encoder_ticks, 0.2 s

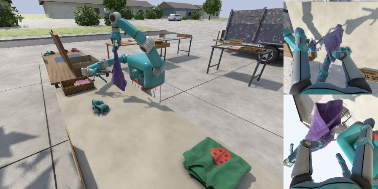R joints 87 28 -65 49 -8 95 2, 480 1 208, -66 75 1, -75 -66 0, 44, tips 0 -29 123, 92 0 112, 0 29 123, -96 0 108. L joints 140 49 -80 60 -45 116 -166, 414 136 443, 0 -17 -99, -75 66 -11, 0, tips 0 8 125, 83 0 119, 0 -4 127, -76 0 122. Torso joints 299. Base. Camera 892 1174 640, -50 -72 -49, -82 58 -1
3037,2365,1313,2601,1955,3124,2067,44,0,-29,123,92,0,112,0,29,123,-96,0,108,3646,2606,1136,2726,1534,3365,163,0,0,8,125,83,0,119,0,-4,127,-76,0,122,299,0,0,2048

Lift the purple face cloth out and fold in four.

3037,2365,1313,2600,1955,3124,2067,44,0,-29,123,96,0,108,0,29,123,-97,0,108,3646,2606,1136,2726,1534,3365,162,0,0,-14,111,85,0,117,0,27,106,-76,0,122,299,0,0,2048
